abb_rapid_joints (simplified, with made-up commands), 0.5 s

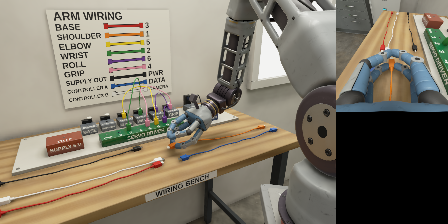R joints 68 45 117 60 72 -77, 632 -286 51, 62 64 -45, 74 -67 7, 0, tips 18 -4 145, 18 5 145, -18 12 145, -18 -13 145. Torso joints 380. Camera 481 345 376, 24 -91 -34, -97 -24 -4
MoveAbsJ [67.8,45.4,116.8,59.9,71.6,-77.2], v10, fine, tool0;
g_MoveTo 0.0;
Set_thumb [18.4,-4.2,144.8];
Set_index [18.4,4.9,145.2];
Set_middle [-18.4,11.7,145.2];
Set_ring [-18.4,-13.5,145.3];
Set_torso [380.0];

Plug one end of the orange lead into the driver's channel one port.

MoveAbsJ [59.8,36.4,115.4,52.8,64.1,-77.2], v100, fine, tool0;
Set_thumb [18.4,22.2,127.1];
Set_index [18.4,-32.2,117.1];
Set_middle [-18.4,-27.0,119.1];
Set_ring [-18.4,25.4,119.5];
